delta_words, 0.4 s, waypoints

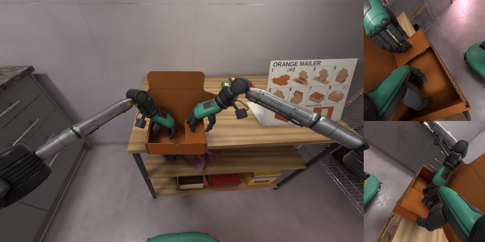R 81 421 364, -2 100 0, -100 -2 4, 38, tips 15 21 124, 21 75 126, 4 74 126, -12 73 121, -27 75 109. L -75 484 377, -16 99 -2, -98 -16 -12, 40, tips 15 -19 125, 21 -75 125, 5 -75 125, -12 -75 122, -28 -76 109. Base. Head -4 38. Camera 1286, 1 72 70, 100 -1 0

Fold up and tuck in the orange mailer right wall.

R left 4 down 20 away 1 ccw 1 open 1t500500500i500498500m499502501r500500500l500500500 L left 1 down 12 near 1 tipleft 1 open 9t500499500i500483501m499500500l500500500 B500500500
